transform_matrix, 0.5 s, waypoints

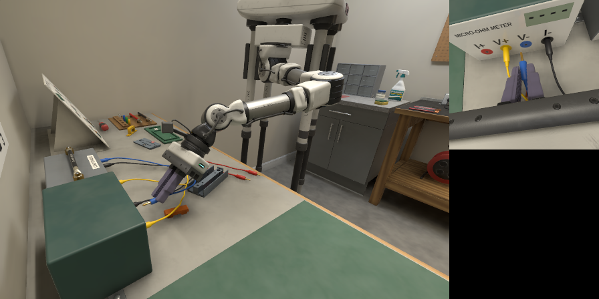R 942 5 72, 69 -22 -69, -31 -95 0, 11. Base. Camera 1231 335 372, -80 -45 -40, -51 86 3
matrix: 0.657 -0.310 0.688 0.942 -0.215 -0.951 -0.223 0.005 0.723 -0.001 -0.691 0.072; gripper: 0.011
base: 0.000 0.000 0.000

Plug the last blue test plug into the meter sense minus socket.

matrix: 0.644 -0.366 0.672 0.949 -0.254 -0.931 -0.263 -0.003 0.722 -0.001 -0.692 0.050; gripper: 0.000
